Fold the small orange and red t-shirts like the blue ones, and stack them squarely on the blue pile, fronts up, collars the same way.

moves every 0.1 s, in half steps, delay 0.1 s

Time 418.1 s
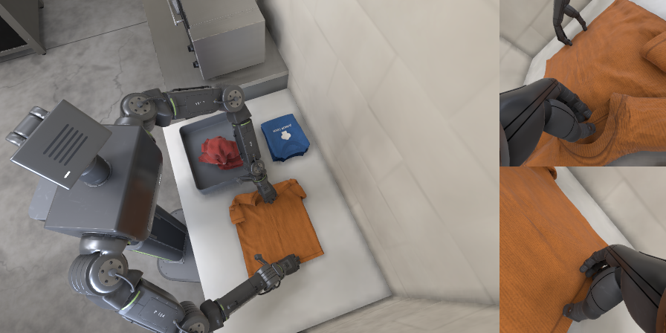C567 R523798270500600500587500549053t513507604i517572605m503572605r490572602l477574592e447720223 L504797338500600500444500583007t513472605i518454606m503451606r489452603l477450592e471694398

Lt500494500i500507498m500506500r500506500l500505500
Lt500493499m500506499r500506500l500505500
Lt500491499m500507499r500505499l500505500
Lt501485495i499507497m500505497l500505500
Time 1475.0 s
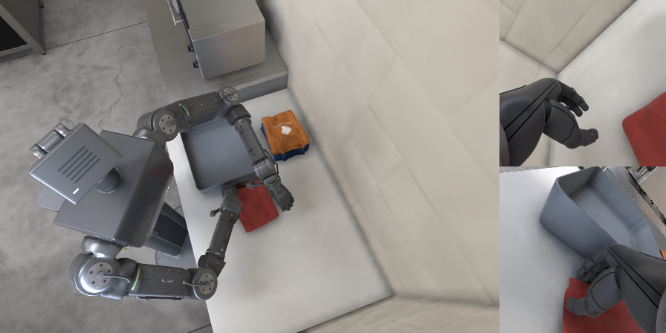C567 R462797338501600497474503597036t512515604i518564606m504563606r489564602l477565592e449731250 L519768324511599501443505582029t513481604i518439605m503440605r489439602l477438591e467713408

hold
hold
hold
Rt500505501i500494500m500495500r500495500l500495500
hold
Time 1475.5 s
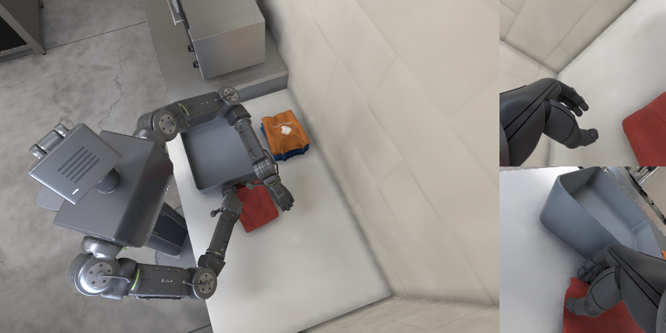C567 R462798338500600498474502596034t512516604i518563606m504562606r489563602l477564592e449731250 L519768324511599501443505582029t513481604i518439605m503440605r489439602l477438591e467713408

Rt500505500i500494500m500494500l500495500
R497502497t500506500i500493500m500494500r500496500l500495500
Rt500506500i500494500m500494500r500496500l500495500
Rt500505500i500493500m500494500r500496500l500495500
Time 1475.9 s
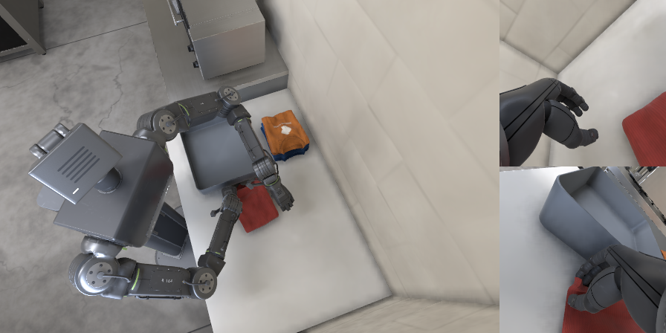C567 R462798338501600498474502596022t512521605i518557606m504555606r489557602l477558592e449731250 L519768324511599501443505582029t513481604i518439605m503440605r489439602l477438591e467713408

Rt501506500i500493500m500494500r500496500l500495500
Rt501507499i500493499m500494499r500496500l500495500
Rt501507499i500492499m500494499r500496500l500495500
Rt500506500i500493500m500495500r500496500l500495500
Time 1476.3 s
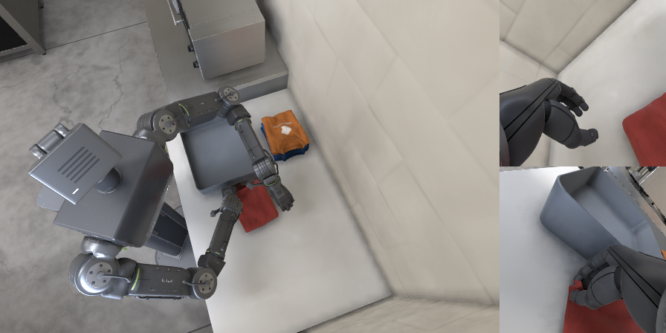C567 R462798338501600497474503596007t512528605i518547605m504547605r489552602l477551592e449731250 L519768324511599501443505582029t513481604i518439605m503440605r489439602l477438591e467713408

Rt500505500m500496500r500496500l500495500
Rt500506500i499493499m500495500r500495500l500495500
Rt501503499i499493498m500494500r500495500l500495500
Rm500494499r500495500l500495500
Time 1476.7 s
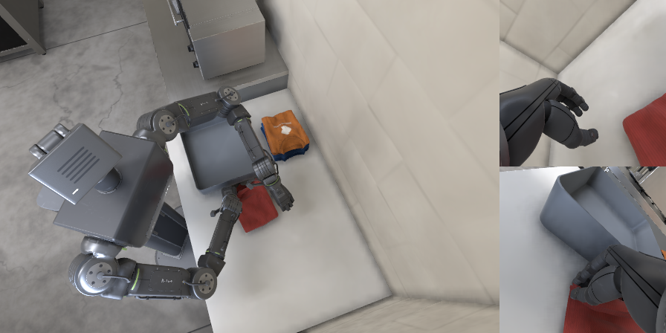C567 R462798338501600497474503596002t512529606i518543606m504544606r489547602l477546592e449731250 L519768324511599501443505582029t513481604i518439605m503440605r489439602l477438591e467713408

Rt501510497i499496498m500497498r500492500l500495500
Rt502520494i499492497m500497497
Rt503527490i499488495m500495496
Rt504528489i499486494m500493496
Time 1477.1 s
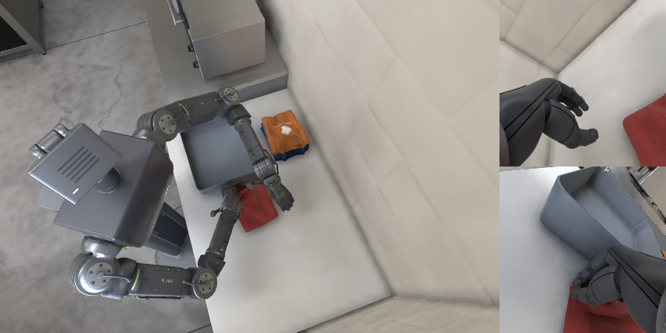C567 R462798338501600497474503596001t512530605i519543606m503544606r489539602l477540592e449731250 L519768324511599501443505582029t513481604i518439605m503440605r489439602l477438591e467713408

Rm501491496
Rt503527488i496486494
hold
hold
